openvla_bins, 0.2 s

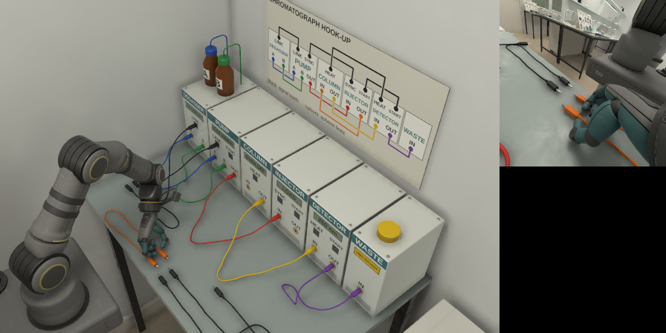R -251 238 1444, 40 82 41, -57 57 -60, 10, tips 14 23 91, 15 56 92, 5 37 62. Base. Camera 1163, -1 -73 -68

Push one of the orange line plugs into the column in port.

131 132 129 128 128 129 32 128 128 128 128 128 128 128 128 128 128 128 128
